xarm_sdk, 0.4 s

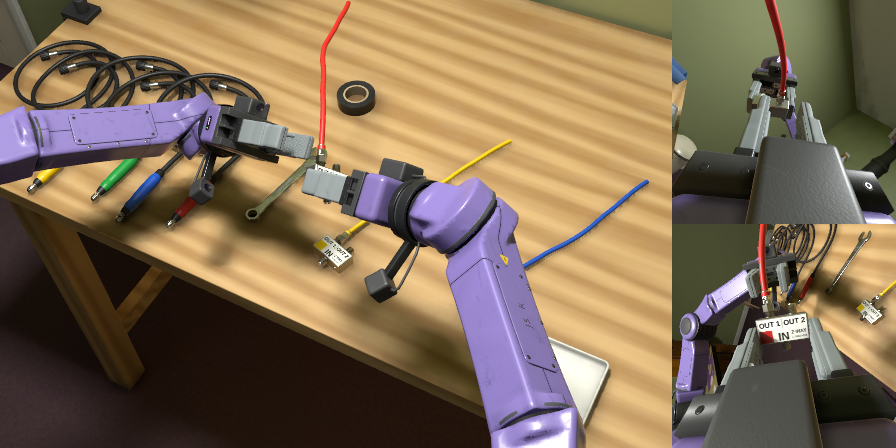R 575 46 1053, 4 91 -42, 61 -35 -71, 54. L 601 137 1052, -2 -90 43, -61 35 71, 32. Camera 92 -437 1865, 43 44 -79, 63 -77 -8
right.set_servo_cartesian([575.0, 46.3, 1053.2, -120.4, -34.7, 15.8])
right.set_gripper_position(488)
left.set_servo_cartesian([601.5, 137.4, 1052.0, 58.7, -33.9, 17.4])
left.set_gripper_position(288)

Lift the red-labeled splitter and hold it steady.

right.set_servo_cartesian([575.0, 46.7, 1053.6, -120.4, -34.7, 15.6])
right.set_gripper_position(399)
left.set_servo_cartesian([601.3, 117.9, 1057.6, 58.9, -33.8, 17.5])
